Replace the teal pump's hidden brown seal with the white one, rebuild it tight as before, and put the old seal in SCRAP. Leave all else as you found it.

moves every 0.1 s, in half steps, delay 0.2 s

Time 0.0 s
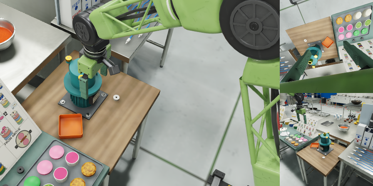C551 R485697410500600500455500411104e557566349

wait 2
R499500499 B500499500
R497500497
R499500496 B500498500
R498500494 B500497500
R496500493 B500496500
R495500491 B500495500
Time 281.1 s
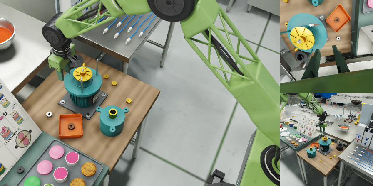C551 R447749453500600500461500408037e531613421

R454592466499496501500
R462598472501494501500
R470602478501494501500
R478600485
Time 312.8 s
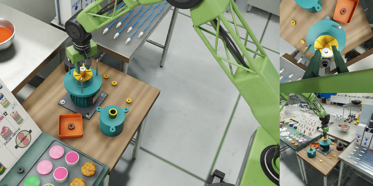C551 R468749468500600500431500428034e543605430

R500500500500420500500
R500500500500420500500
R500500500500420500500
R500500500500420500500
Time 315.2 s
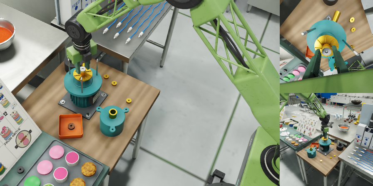C551 R468749468500600500576500565032e543605430

R500500500
hold
hold
R500500500500516500500
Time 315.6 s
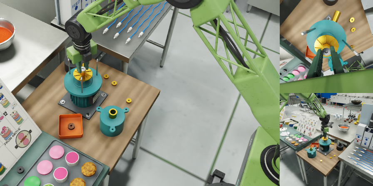C551 R468749468500600500576500565023e543605430

R500500500500548500500
R500500500500570500500
R500500500500578500500
R500500500500580500500
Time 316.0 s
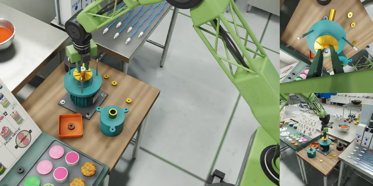C551 R468749468500600500592500539023e543605431

R500500500500580500500
R500500500500580500500
R500500500500580500500
R500500500500580500500
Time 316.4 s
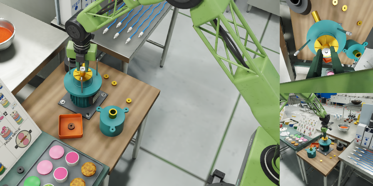C551 R468749468500600500598500479023e543605431

R500500500500580500500
R500500500500580500500
R500500500500578500500
R500500500500578500500
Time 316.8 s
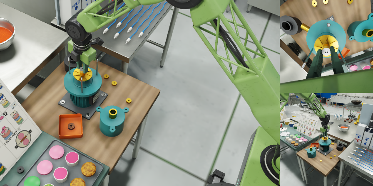C551 R468749468500600500568500426023e543605431

R500500500500580500500
R500498500500580500500
R500498500500580500500
R500498500500580500500
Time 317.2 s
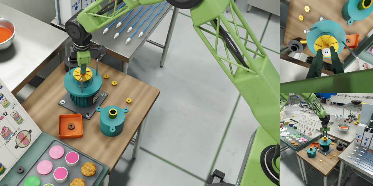C551 R468749468500600500514500401023e543605431

R500498500500580500500
R500498500500580500500
R500498500500580500500
R500498500500578500500
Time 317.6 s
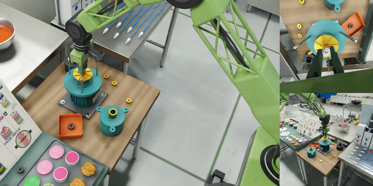C551 R468749468500600500454500411023e543605431

R500498500499578499500
R500498500499580499500
R500498500500580500500
R500498500500580500500
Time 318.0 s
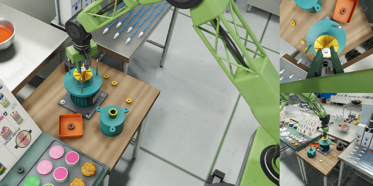C551 R468749468500600500412500453023e543606431

R500498500500580500500
R500498500500580500500
R500498500500564500500
R500498500500534500500
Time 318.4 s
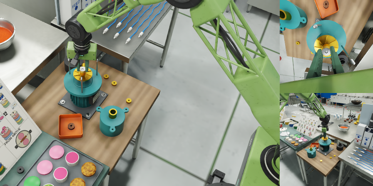C551 R468749468500600500401500511024e543605431

hold
hold
hold
hold
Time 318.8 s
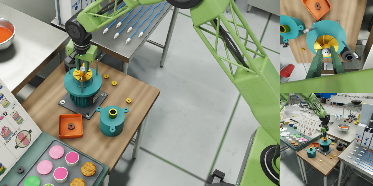C551 R468749468500600500403500525024e543605431

R500500500
R500502500
hold
hold
R500502500500502500510
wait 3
R500492500500496500500
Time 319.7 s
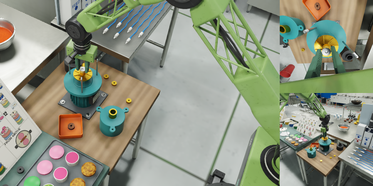C551 R468749468500600500403500526035e543606431

R500476500500484500500
R500452503500474500524
R497428508500468500500
R492426521500466500500
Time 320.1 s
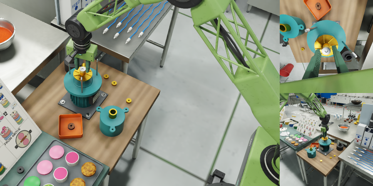C551 R468746468500600500402500518035e545603430

R486444539500464500500
R478474557500464500500
R475502571500466500500
R473526581500466500500
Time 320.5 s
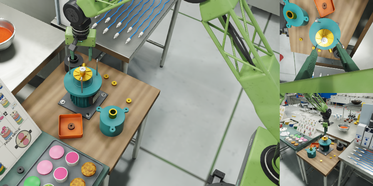C551 R466732474500600500400500491058e548601432

R471546582500464500500
R473558578500466500500
R473566572501466501500
R475570568501464501500
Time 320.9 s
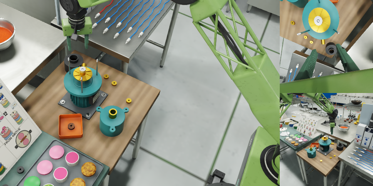C551 R460738492500600500406500465058e542614444

R476572564501464501500
R478578560500466500500
R481582554500466500500
R485582546501466501500
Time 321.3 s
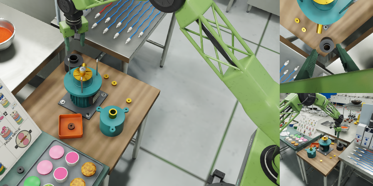C551 R454754506500600500419500441058e535632454

R487576533501466501500
R490562522501466501500
R495544512501464501500
R500526503500468500500
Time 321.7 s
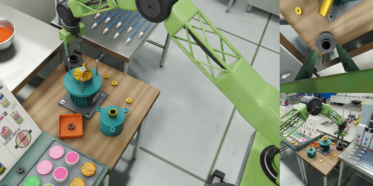C551 R451771515500600500437500422059e530647461

R500516500500480500500
R500510500500490500500
hold
R500500500501498501500
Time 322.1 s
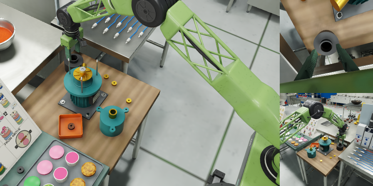C551 R450777516500600500454500411059e529650462

hold
R500498500500500500500
R500506500
R500520500
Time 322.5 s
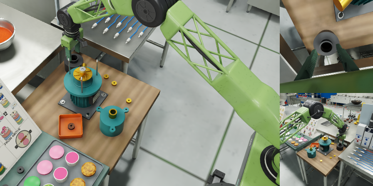C551 R451777516500600500456500410058e530649462

R500528500
R500528500
R500522500
R500516500
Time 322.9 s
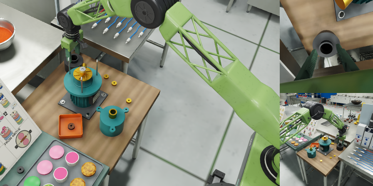C551 R450781516500600500455500410058e529652463

R500508500
R500502500
R500500500500500500460
R500500500500500500460
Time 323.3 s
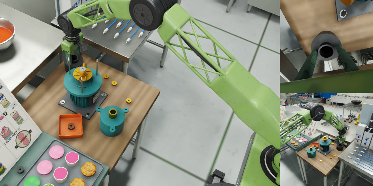C551 R450784516500600500455500410058e528654463

R500500500500500500460
R500500500500500500460
R500500500500500500490
R500500500500500500490
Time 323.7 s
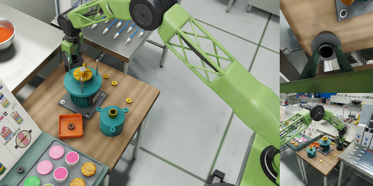C551 R450784516500600500455500410046e528654463

R500500500500500500490
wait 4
R500488500
R500472500
R500440497
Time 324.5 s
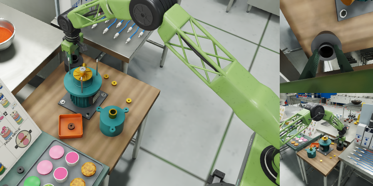C551 R451784516500600500455500410045e528653463

R502416496
R505398490
R505394485
R505394479
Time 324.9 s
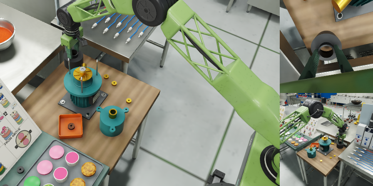C551 R451770516500600500455500410045e532642460

R509394474
R512398465
R517402458
R518406452
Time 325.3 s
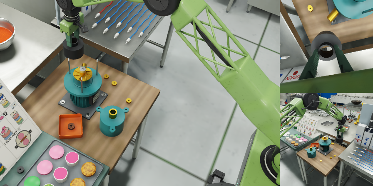C551 R452746511500600500455500411045e538626453

R522412443
R524418433
R526426426
R529438418
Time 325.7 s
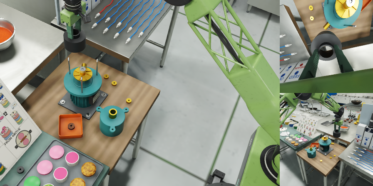C551 R457726499499600501455500411045e546609442

R532454413
R532476410
R531500414
R522530435
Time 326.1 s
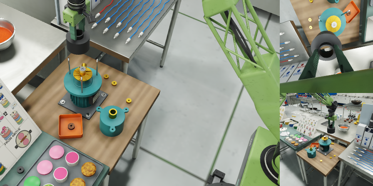C551 R463714481499600501455500410045e553595430

R514552461
R507568483
R502570493
R500558500
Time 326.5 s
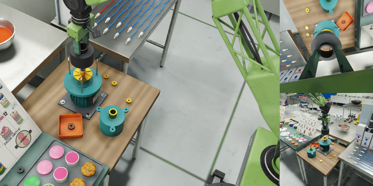C551 R468722468500600500455500411045e552594426

R499538501
R500520500
R500514500
hold
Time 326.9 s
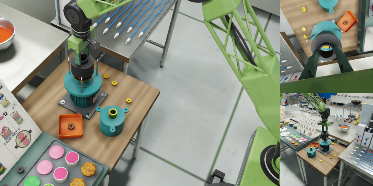C551 R468733468500600500455500410045e549598427

hold
hold
R500500500
hold
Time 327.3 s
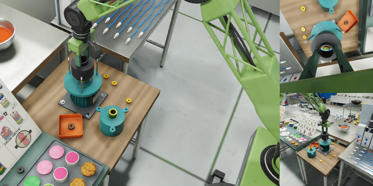C551 R468735468500600500455500410045e548598428

hold
R500502500
R500504500
R500510500
R500514500
R500516500
R500516500
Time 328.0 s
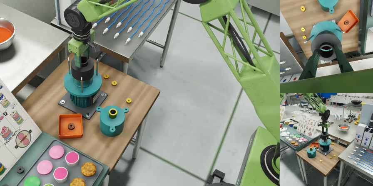C551 R468737468500600500455500410045e547599428

R500512500
hold
R500502500
R500500500
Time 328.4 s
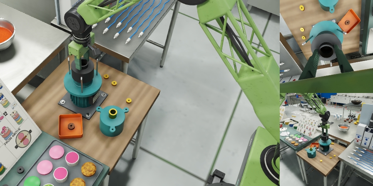C551 R468740468500600500455500410045e546601429

hold
hold
R500502500
R500506500
R500512500
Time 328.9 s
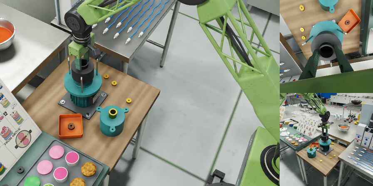C551 R468740468500600500455500410045e546601429

R500518500
R500526500
R500530500
R500528500
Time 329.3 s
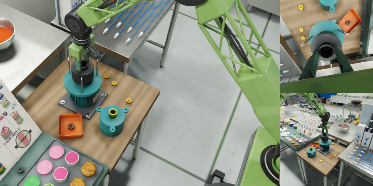C551 R468743468500600500455500410045e545603430

R500522500
R500512500
R500506500
hold
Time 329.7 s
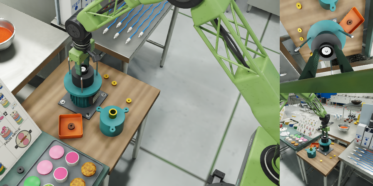C551 R468749468500600500455500410045e543605431

R500502500
hold
hold
R500502500500500500510
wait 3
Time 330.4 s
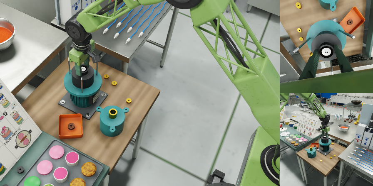C551 R468749468500600500455500410050e542606431

R500488500
R500466500
R504444496500498500491
R512430489
